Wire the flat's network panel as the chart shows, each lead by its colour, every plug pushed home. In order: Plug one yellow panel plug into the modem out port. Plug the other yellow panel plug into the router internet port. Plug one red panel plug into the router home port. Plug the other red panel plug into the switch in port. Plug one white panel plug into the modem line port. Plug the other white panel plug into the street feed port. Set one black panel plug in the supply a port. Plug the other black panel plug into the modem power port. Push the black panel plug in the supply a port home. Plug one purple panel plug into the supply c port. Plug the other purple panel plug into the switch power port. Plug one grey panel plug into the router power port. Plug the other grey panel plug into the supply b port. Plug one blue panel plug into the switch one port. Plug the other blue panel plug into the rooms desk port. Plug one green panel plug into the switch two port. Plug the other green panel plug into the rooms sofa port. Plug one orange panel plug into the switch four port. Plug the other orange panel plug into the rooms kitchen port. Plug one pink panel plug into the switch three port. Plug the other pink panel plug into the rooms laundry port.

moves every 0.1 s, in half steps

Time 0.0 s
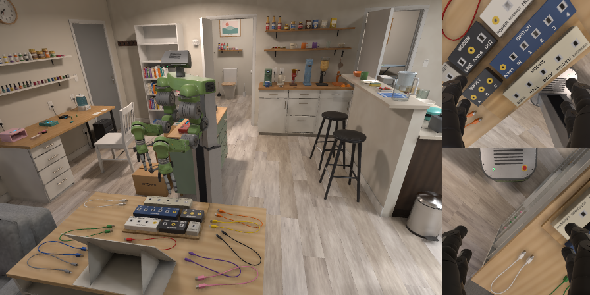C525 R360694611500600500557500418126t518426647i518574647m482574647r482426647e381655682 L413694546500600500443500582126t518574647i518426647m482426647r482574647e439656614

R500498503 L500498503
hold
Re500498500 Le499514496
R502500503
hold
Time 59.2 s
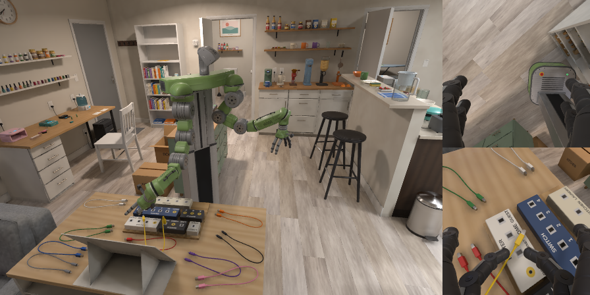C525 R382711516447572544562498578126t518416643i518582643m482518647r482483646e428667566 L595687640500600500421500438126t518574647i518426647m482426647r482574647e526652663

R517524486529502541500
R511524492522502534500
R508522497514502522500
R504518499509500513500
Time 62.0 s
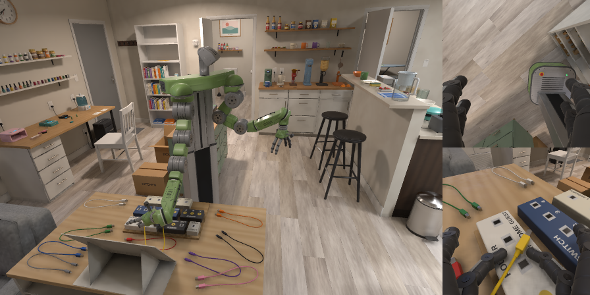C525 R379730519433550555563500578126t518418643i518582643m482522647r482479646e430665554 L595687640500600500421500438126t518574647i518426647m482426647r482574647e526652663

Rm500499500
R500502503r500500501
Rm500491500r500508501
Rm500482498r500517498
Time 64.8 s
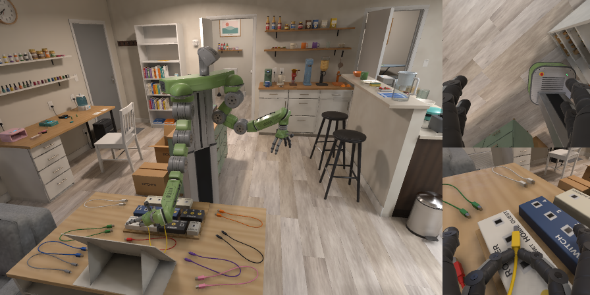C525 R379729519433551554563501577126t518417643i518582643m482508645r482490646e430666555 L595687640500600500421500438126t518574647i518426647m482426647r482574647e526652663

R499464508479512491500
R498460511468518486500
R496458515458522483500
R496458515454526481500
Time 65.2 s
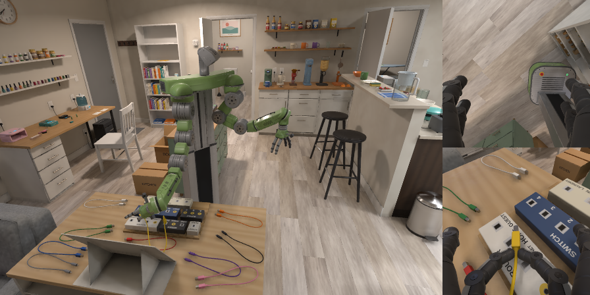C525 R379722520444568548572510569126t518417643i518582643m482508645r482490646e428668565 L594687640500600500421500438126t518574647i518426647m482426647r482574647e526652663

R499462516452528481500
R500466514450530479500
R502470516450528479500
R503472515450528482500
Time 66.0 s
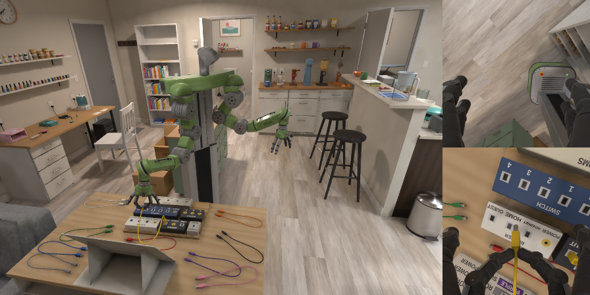C525 R381711524480598500596519522126t518417643i518582643m482508645r482490646e428669590 L595687640500600500421500438126t518574647i518426647m482426647r482574647e526652663

R509482506448528483500
R508488504448528483500
R508494504448526483500
R508500504450524482500
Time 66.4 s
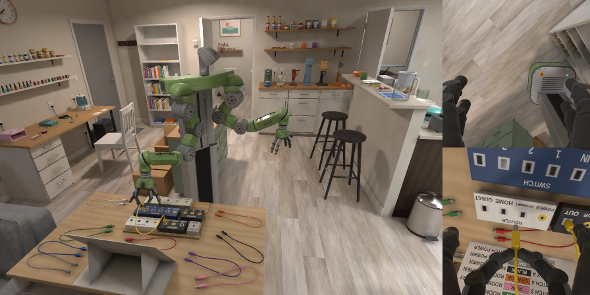C525 R383709523489594468599510497126t518417643i518582643m482508645r482490646e434672603 L595687640500600500421500438126t518574647i518426647m482426647r482574647e526652663

R507522503461520486500
R504546499474514491500
R502560499488506497500
R500558500
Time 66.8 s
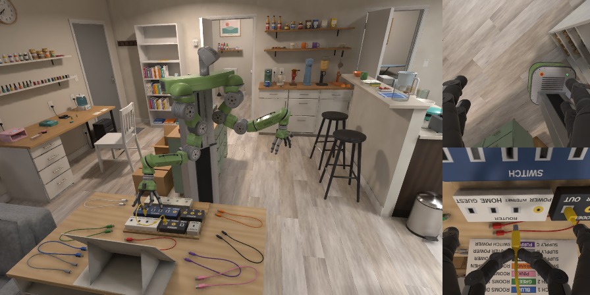C525 R385716523492586450599501485126t518417643i518582643m482508645r482490646e440675610 L595687640500600500421500438126t518574647i518426647m482426647r482574647e526652663

R498546501
R498534501
R500518503
hold
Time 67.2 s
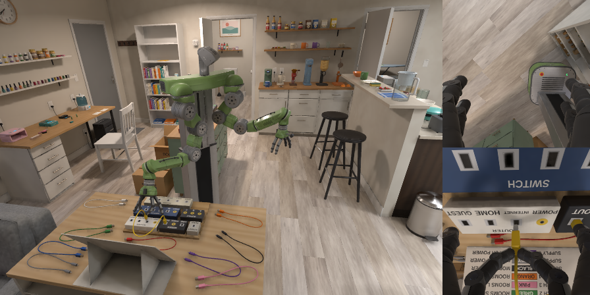C525 R385723523492586450599501485126t518417643i518582643m482508645r482490646e441677611 L595687640500600500421500438126t518574647i518426647m482426647r482574647e526652663

hold
hold
hold
hold
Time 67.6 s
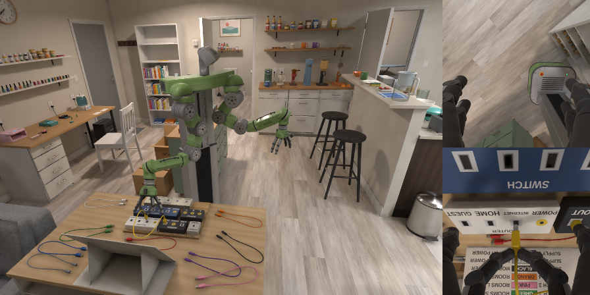C525 R385723523491586450599501485126t518417643i518582643m482508645r482490646e441677611 L595687640500600500421500438126t518574647i518426647m482426647r482574647e526652663

R497502500
hold
hold
hold
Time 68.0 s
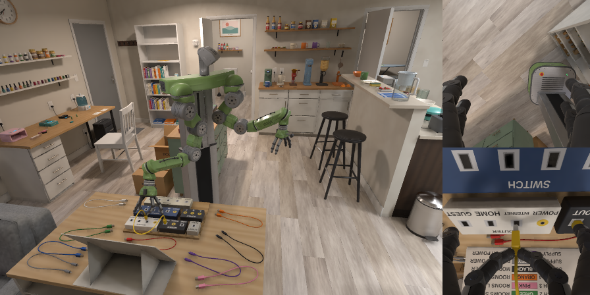C525 R384724523491586450599501485126t518417643i518582643m482508645r482490646e441677611 L595687640500600500421500438126t518574647i518426647m482426647r482574647e526652663

hold
hold
R502504503496500501500
R503508505491500501500
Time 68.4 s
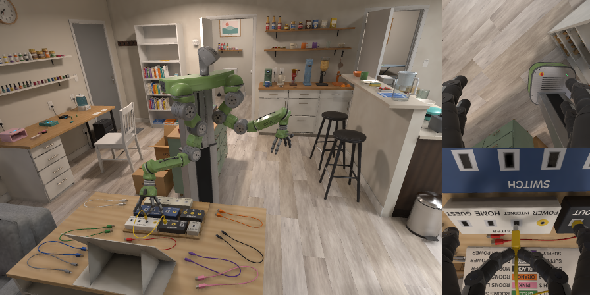C525 R385724523491586449599501486126t518417643i518582643m482508645r482490646e441677611 L595687640500600500421500438126t518574647i518426647m482426647r482574647e526652663

R502508503
R498506501496500501500
R498506501
R498508501
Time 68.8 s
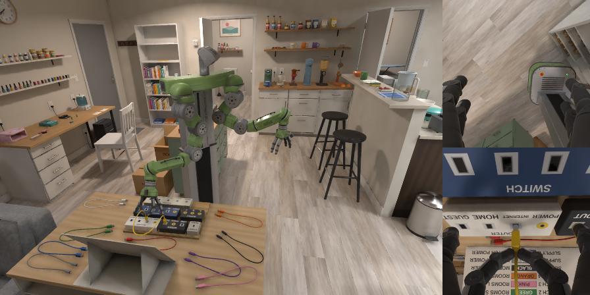C525 R385726523491584446599501486126t518417643i518582643m482508645r482490646e443677613 L595687640500600500421500438126t518574647i518426647m482426647r482574647e526652663

R500508500
R500508500
R500510503
R500512503
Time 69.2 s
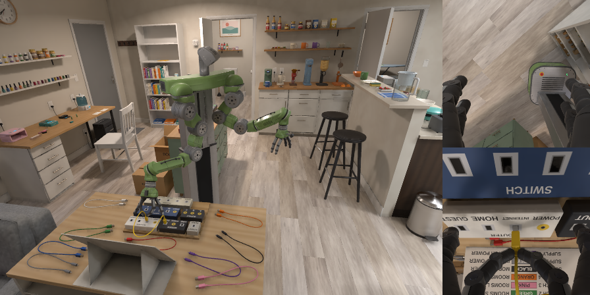C525 R385727523491584446599502485126t518417643i518582643m482508645r482491645e443677613 L595687640500600500421500438126t518574647i518426647m482426647r482574647e526652663

hold
hold
hold
hold
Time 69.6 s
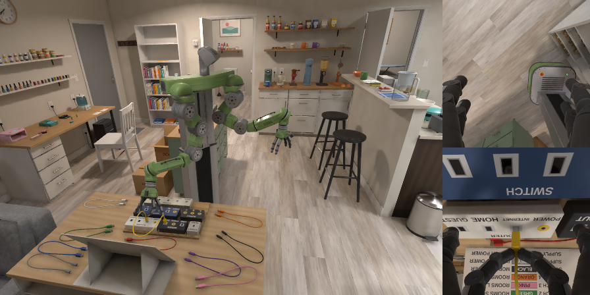C525 R385727523491583446599502485126t518417643i518582643m482508645r482491645e443678613 L595687641500600500421500438126t518574647i518426647m482426647r482574647e526652663

R500512503
R500516503
R500520503
R501518502
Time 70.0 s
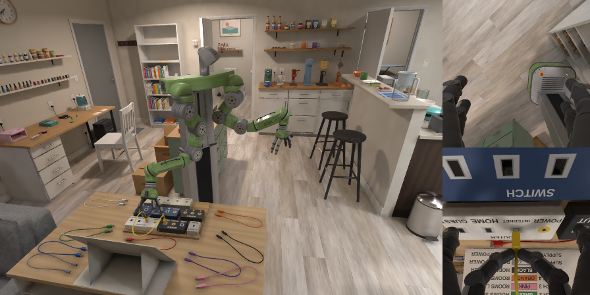C525 R385728523491583445599502486126t518417643i518582643m482509645r482491645e443678613 L595687641500600500421500438126t518574647i518426647m482426647r482574647e526652663

R502520503
R501524504
R501528504
R501528504
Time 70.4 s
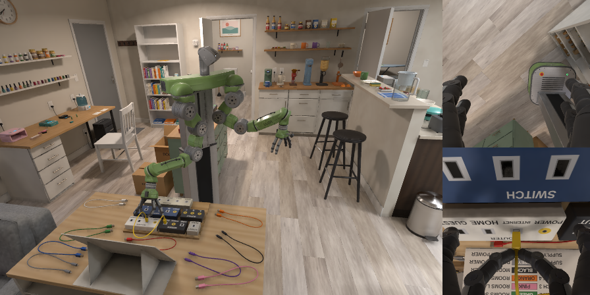C525 R385729523490583444599502485126t518417643i518582643m482509644r482491644e443678613 L595688641500600500421500438126t518574647i518426647m482426647r482574647e526652663

R502528503
hold
hold
hold
